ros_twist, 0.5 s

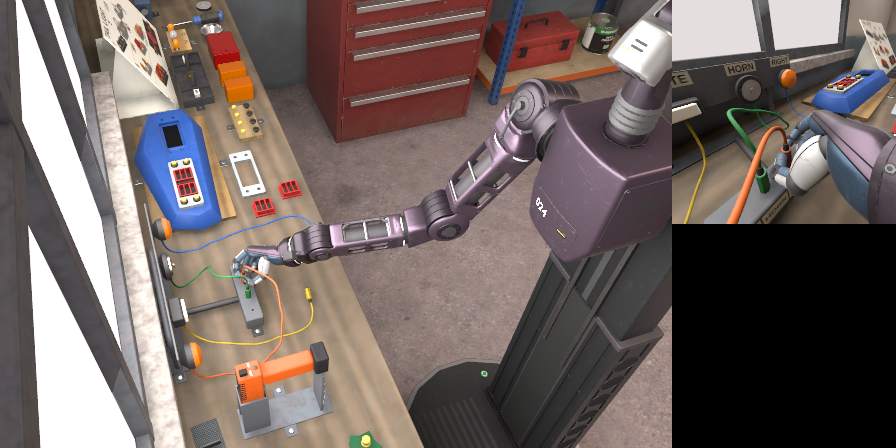R 614 -289 891, 69 31 -66, 47 -88 8, 0, tips 17 30 88, 15 48 91, 6 37 53, -9 36 47, -19 35 43. Base. Camera 728 550 2039, -24 -61 -75, -94 33 3

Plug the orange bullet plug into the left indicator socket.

twist: {linear: {x: -0.001, y: 0.004, z: -0.020}, angular: {x: 0.00, y: 0.00, z: 0.00}}
gripper: {position: 0.000}
thumb: {thumb_x: -0.001, thumb_y: -0.004, thumb_z: 0.005}
index: {index_x: 0.000, index_y: 0.005, index_z: 0.004}
middle: {middle_x: 0.000, middle_y: 0.002, middle_z: -0.002}
ring: {ring_x: 0.000, ring_y: 0.002, ring_z: -0.002}
little: {little_x: -0.001, little_y: 0.000, little_z: -0.002}
cmd_vel: {linear: {x: 0.000, y: 0.000}, angular: {z: 0.000}}
